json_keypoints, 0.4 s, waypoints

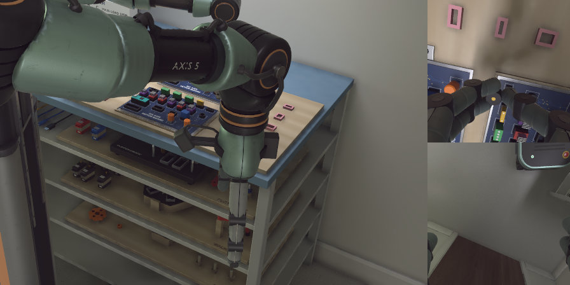R 327 -369 1069, 0 0 -100, 0 100 0, 126, tips 0 -75 146, 12 74 147, -12 74 147. L 334 359 861, 2 4 -100, -35 -94 -4, 4, tips 0 11 145, 12 -6 145, -12 -14 147. Base. Camera 266 -969 1584, 4 83 -55, 100 0 6
{"right": {"points": [327.3, -369.3, 1189.1, 327.1, -442.2, 1069.0, 327.1, -296.1, 1069.2], "thumb": [0.0, -74.9, 145.6], "index": [11.5, 73.6, 146.7], "middle": [-11.5, 73.6, 146.7]}, "left": {"points": [332.4, 354.5, 980.9, 330.1, 347.9, 860.5, 338.6, 370.5, 861.5], "thumb": [0.0, 11.1, 144.7], "index": [11.5, -6.2, 144.7], "middle": [-11.5, -14.3, 146.6]}, "base": [0.0, 0.0, 0.000]}

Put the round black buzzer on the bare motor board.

{"right": {"points": [327.7, -369.3, 1188.9, 327.6, -442.3, 1068.8, 327.6, -296.2, 1069.0]}, "left": {"points": [287.5, 314.1, 964.8, 284.4, 307.9, 844.2, 297.5, 331.1, 845.7], "thumb": [0.0, 12.1, 144.7], "index": [11.5, -12.4, 145.9], "middle": [-11.5, -10.5, 145.6]}, "base": [-0.6, 0.3, 0.000]}
